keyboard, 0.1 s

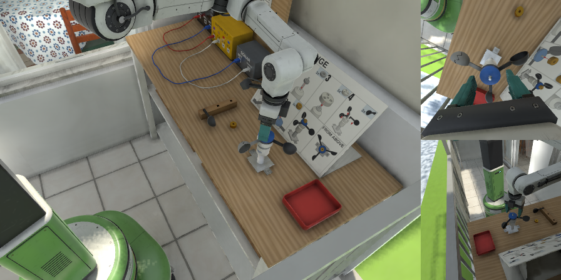R 173 671 599, 0 100 0, 39 0 92, 66. Base. Camera 842, 0 77 64, 100 0 0

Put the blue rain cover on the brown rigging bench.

> f5 x40
